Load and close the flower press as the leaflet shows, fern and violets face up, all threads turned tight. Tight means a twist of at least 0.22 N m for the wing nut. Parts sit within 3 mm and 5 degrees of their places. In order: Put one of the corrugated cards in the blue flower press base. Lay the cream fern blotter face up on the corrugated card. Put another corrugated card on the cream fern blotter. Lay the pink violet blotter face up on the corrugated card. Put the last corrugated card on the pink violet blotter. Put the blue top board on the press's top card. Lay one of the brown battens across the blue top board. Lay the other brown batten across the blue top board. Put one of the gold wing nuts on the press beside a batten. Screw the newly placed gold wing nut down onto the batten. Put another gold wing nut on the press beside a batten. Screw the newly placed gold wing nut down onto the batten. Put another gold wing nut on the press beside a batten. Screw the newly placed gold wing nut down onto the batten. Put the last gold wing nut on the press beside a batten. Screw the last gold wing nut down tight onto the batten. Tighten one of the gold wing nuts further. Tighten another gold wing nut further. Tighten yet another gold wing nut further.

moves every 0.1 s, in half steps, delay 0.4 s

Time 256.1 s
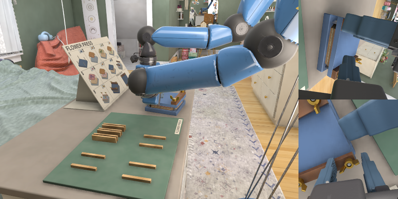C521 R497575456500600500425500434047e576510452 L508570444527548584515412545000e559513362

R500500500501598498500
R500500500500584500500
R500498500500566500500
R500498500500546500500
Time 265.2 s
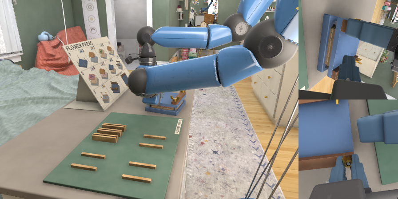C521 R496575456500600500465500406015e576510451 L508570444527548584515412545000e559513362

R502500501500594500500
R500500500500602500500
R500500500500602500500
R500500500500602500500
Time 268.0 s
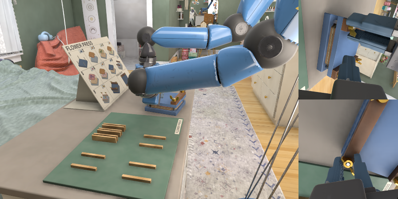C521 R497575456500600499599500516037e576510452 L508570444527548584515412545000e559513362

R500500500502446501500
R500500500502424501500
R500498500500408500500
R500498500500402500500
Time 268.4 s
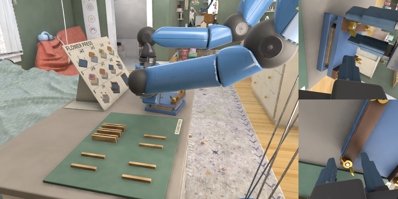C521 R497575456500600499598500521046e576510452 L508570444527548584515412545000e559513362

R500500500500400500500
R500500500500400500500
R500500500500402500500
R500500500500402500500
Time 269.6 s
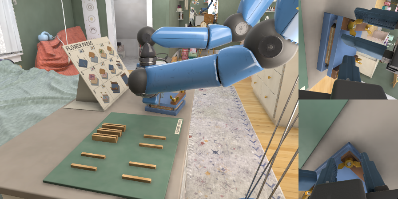C521 R496575456500600500430500571046e576510452 L508570444527548584515412545000e559513362

R501500498500496500500
hold
R500500500500500500465
hold
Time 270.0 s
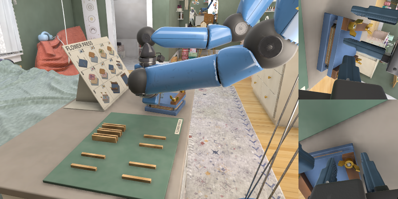C521 R496575456500600500410500543046e576510451 L508570444527548584515412545000e559513362

hold
hold
hold
hold
hold
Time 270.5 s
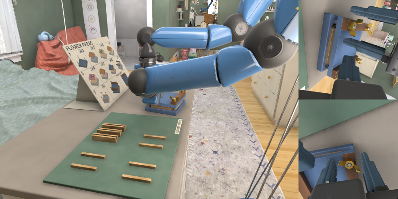C521 R496575456500600500409500542046e576510451 L508570444527548584515412545000e559513362

hold
hold
hold
L502502505
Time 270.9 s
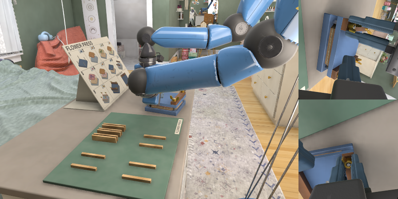C521 R496575456500600500409500542014e576510452 L508570444527548584515412545000e559513362

L502506513
L502512522503498499500
L503516529
L505518530500498500500
L502520526500498500500
L501520514500498500500
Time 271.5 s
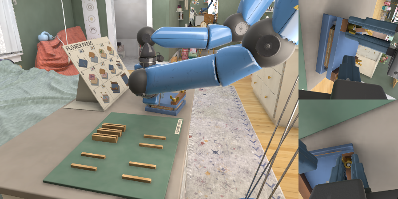C521 R496575456500600500409500542014e576510452 L508571447527547584514412545000e558513364

L500516504
L503516499
L500516500
L500522500
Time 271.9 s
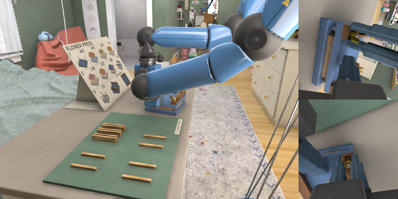C521 R496575456500600500409500542014e576510451 L509575452526546585514411544000e554510368

L500528500
L500530500
L500532500
hold
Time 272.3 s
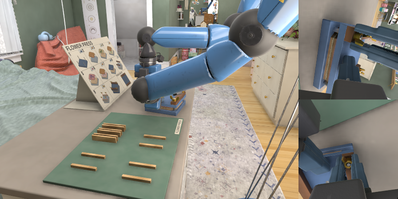C521 R496575456499600501409499543015e576510452 L509576452526545586513411543000e552508369

hold
R500500500499528497490
R502500501499554497500
R502500501497556496500
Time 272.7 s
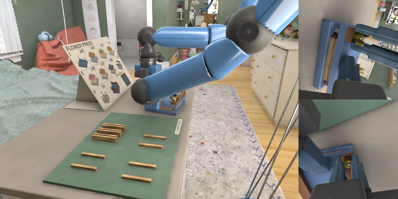C521 R496575456499600501410499543015e576510452 L509576452527543586513410541000e551507369

R502500501497548496500
R502500501499538497500
R500500500499528497500
R500500500499516497500
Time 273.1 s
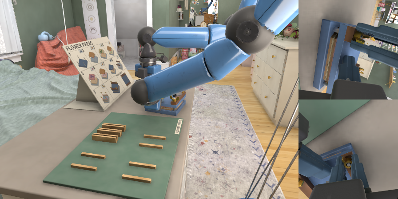C521 R496575456499600500426499567015e576510452 L509576452527543586512410541000e551507369

hold
hold
R502500501498532499500
R502500501498564499500
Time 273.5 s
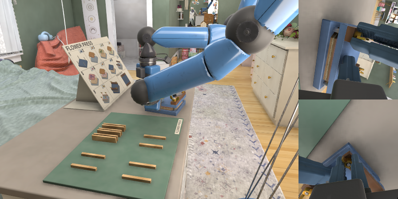C521 R496575456499600501442499581014e576510452 L509576452527543586512410541000e550507369

R502500501499574497500
R502500501499574497500
R500500500499576497500
R501500498496574498500
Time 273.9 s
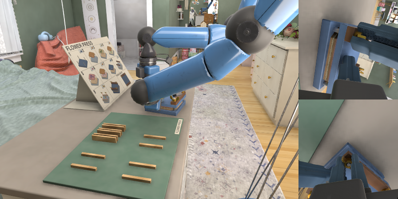C521 R496575456499600501462499593014e576510452 L509576452527543586512410541000e551507369

R501500498496566498500
R502500501499556497500
R502500501499546497500
R502500501499534497500
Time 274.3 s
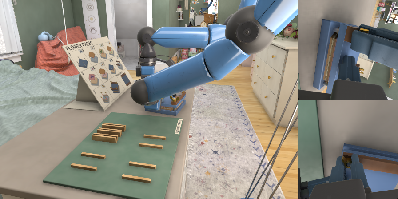C521 R496575456499600501517500599014e576510452 L509576452527543586512410541000e550507369

R503500499499520497500
hold
hold
R501500498498548499500
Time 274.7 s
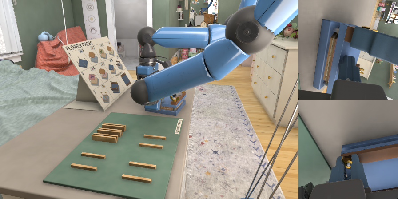C521 R496575456499600501548500588014e576510452 L509576452527543586512410541000e550507369

R501500498496584498500
R501500498496560498500
R502500501499524497500
hold
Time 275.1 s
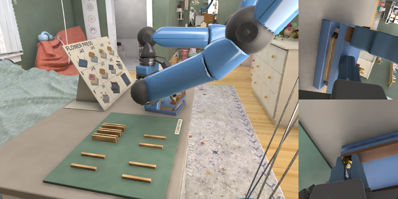C521 R496575456499600501562500578014e576510452 L509576452527543586512410541000e550507369

hold
R501500498499548497500
R501500498499584497500
R501500498498562499500 L500532500
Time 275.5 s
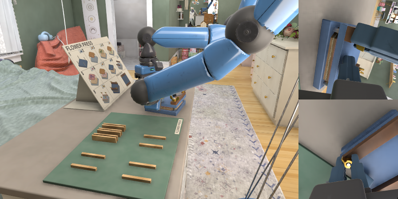C521 R496575456499600501580500560014e576510452 L509576452527543586512410541000e550507369

hold
hold
hold
R503500499497548496500
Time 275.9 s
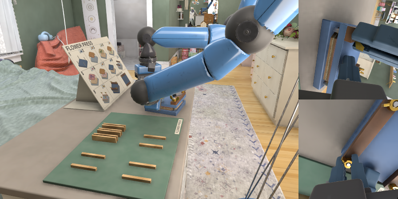C521 R496575456499600501597501525014e576510451 L509576452527543586512410541000e550507369

R503500499496586498500
R501500498496564498500
hold
hold
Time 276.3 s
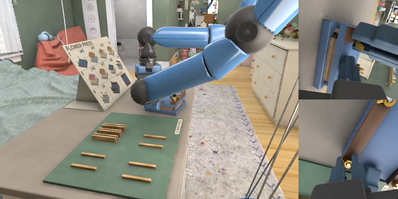C521 R496575456499600501599501511014e576510452 L509576452527543586512410541000e550507369

hold
R503500499497548496500
R503500499496586498500
R500500500498564499492
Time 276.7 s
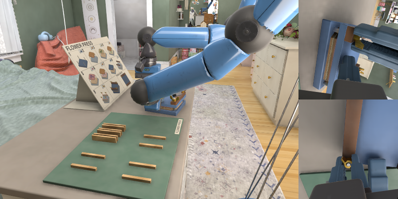C521 R496575456499600501599501485014e576510452 L509576452527543586512410541000e550507369

R501500503499528497490
R502500505499512497490
R502500505499508497490
R502500505499506497490
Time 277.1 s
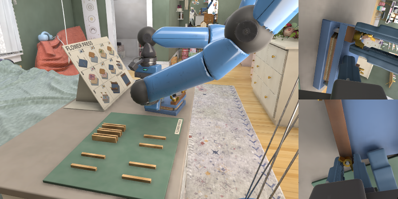C521 R496575455499600500587501450023e576510451 L509576452527543586513410541000e550507370

hold
hold
R496504503500500500500
hold
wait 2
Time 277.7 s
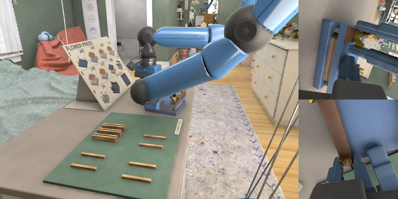C521 R496575455499600500585501448023e576510451 L509576452527543586513410541000e550507370

R495504502500500500500
hold
hold
hold
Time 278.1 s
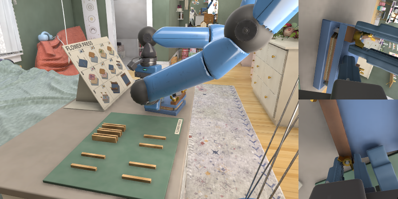C521 R496575455498600500586502450022e576510451 L509576452527543586513410541000e550507370

R499502506500482496510
R503502508501454494509
R503500508500464496500
hold
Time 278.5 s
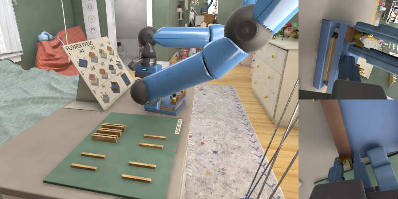C521 R496575455497600500587502452021e576510451 L509576452527543586513410541000e550507370

hold
hold
R495492502
R495480502
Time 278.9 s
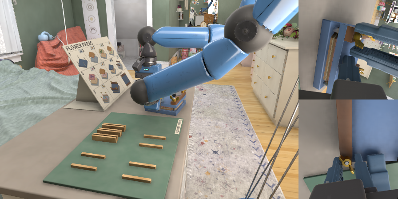C521 R497575455500600500596500473030e576510452 L509576452527543586513410541000e550507370

R495476502
R494478503500494500500
R494488503500470500500
R496498503499444497500
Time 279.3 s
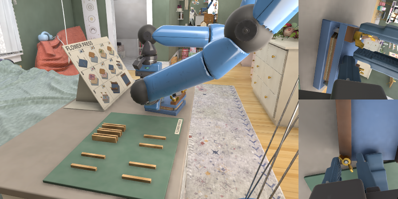C521 R497572455500600500596500472030e576510452 L509576452527543586513410541000e550507370

R496504503499418497500
R494504503500400500500
R494504503500394500500
R495504502499394497500
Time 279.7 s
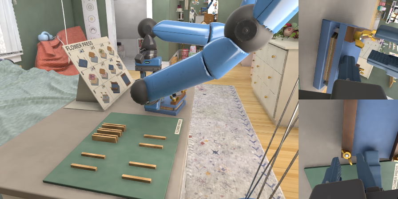C521 R497568455500600500600500495030e576510451 L509576452527543586513410541000e550507370

R495504502499394497500
R495504502500392500500
R495504504500392500500
R495504504500394500500
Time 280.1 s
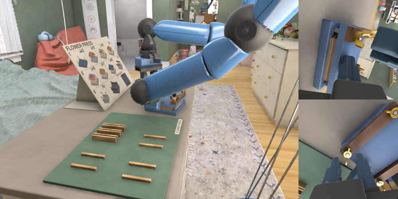C521 R497568455500600500574500567030e576510452 L509576452527543586513410541000e550507370

R495504502500394500500
R495504502501392498500
R495504502501392498500
R495504502499392497500
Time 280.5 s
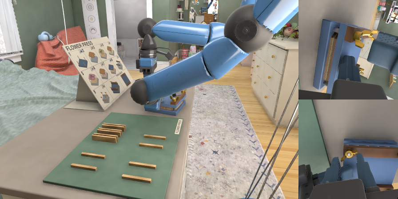C521 R497568455499600500500500600030e576510452 L509576452527543586513410541000e550507370

R495504504498394499500
R495502504500394500500
R495504502500394500500
R495504502500394500500
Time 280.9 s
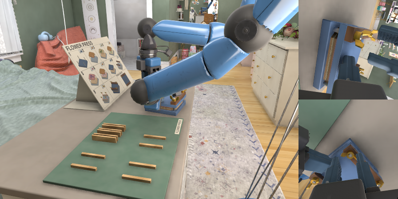C521 R497568455500600500426500568030e576510451 L509576452527543586513410541000e550507370

R494504503500408500500
R495504504501424498500
R496504503501444498500
R500504504498462499507
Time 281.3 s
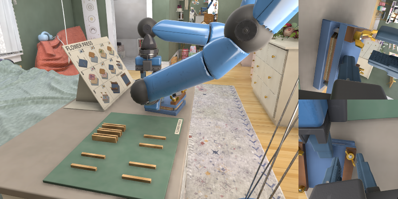C521 R497568455499600500400499493030e576510452 L509576452527543586513410541000e550507370

R522500514498470499500
R549498523500472500500
R568500529500470500500
R574504532500468500500
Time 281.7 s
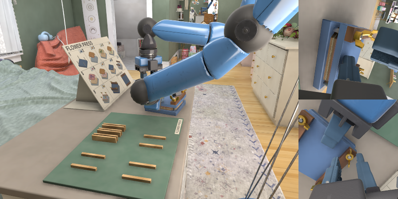C521 R498568455500600500414500450030e577511452 L509576452527543586513410541000e550507370

R573504534499468497500
R574504532499468497500
R572504531501470498500
R568506529501470498500
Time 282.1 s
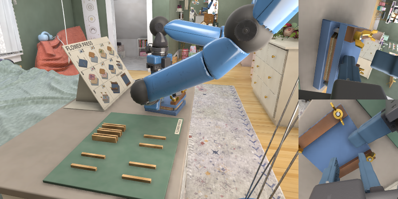C521 R512567461499600500428499431037e591517453 L509576452527543586513410541000e550507370

R547516523499478497500
R526526516499488497500
R507532508
R498534504500498500500
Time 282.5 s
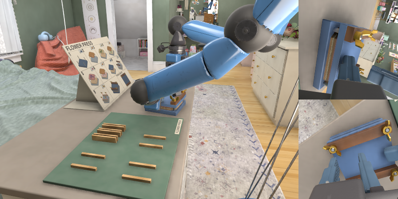C521 R529567467499600500447500415037e606521452 L509576452527543586513410541000e550507370

R495526502
R495516502
hold
hold
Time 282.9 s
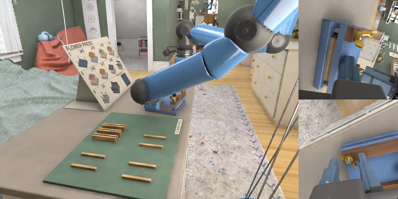C521 R533573469500600500452500412037e610521452 L509576452527543586513410541000e550507370

R495504502501500498474
hold
hold
R495502504
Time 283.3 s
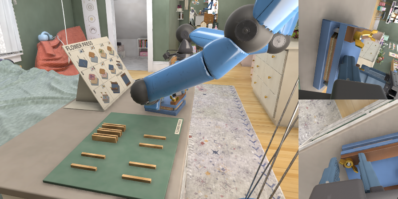C521 R533574469499600500452500412037e611521452 L509576452527543586513410541000e550507370

hold
hold
hold
hold
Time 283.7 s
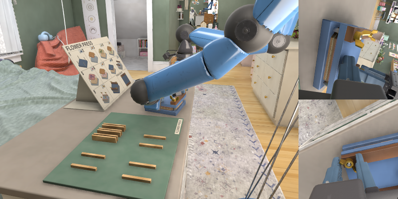C521 R534575469500600500452500412018e611521452 L509576453527543586513410541000e550507370

R492502503500530500492
R492502503500556500500
R492502503500564500500
R492502503500566500500
R493502505500566500500
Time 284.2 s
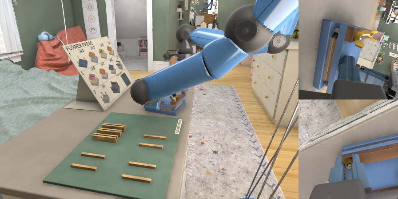C521 R534575469500600500450500413016e611521452 L509576453527543586513410541000e550507370

R493502505501566498500
R494502506501558498500
R494502506501550498500
R494502506501540498500
